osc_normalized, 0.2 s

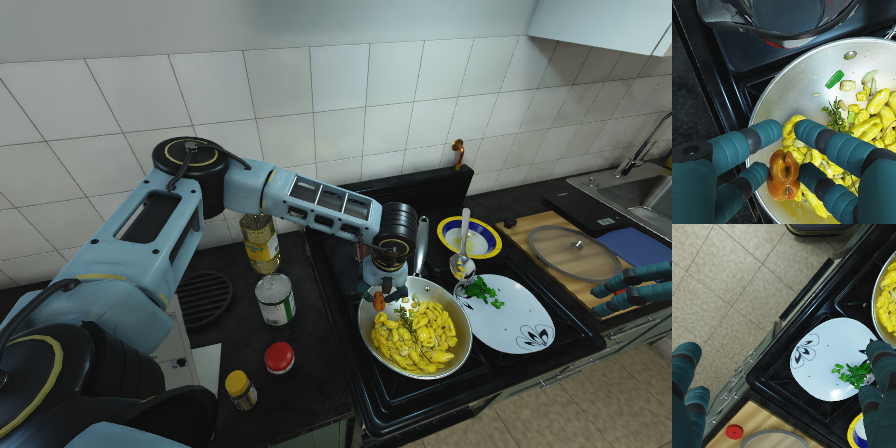R 526 -218 318, 0 0 -100, 0 100 0, 112, tips 19 -66 131, 19 66 131, -19 66 131, -19 -66 131. L 479 163 155, 16 10 -98, 50 -86 0, 7, tips 19 14 128, 19 -9 127, -19 -19 130, -19 18 130. Base. Head 33 41. Camera 126 45 662, 63 41 -66, 54 -84 0

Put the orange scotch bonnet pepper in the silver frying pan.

[0.001, -0.002, -0.001, 0.000, 0.000, 0.000, -1.00, 0.000, 0.000, 0.000, 0.000, 0.000, 0.000, 0.000, 0.000, 0.000, 0.000, 0.000, 0.000, 0.024, -0.049, -0.006, 0.017, -0.009, -0.051, 0.87, 0.000, 0.000, 0.000, 0.000, 0.000, 0.000, 0.000, 0.000, 0.000, 0.000, 0.000, 0.000, 0.000, 0.000, 0.000, 0.000, 0.000]
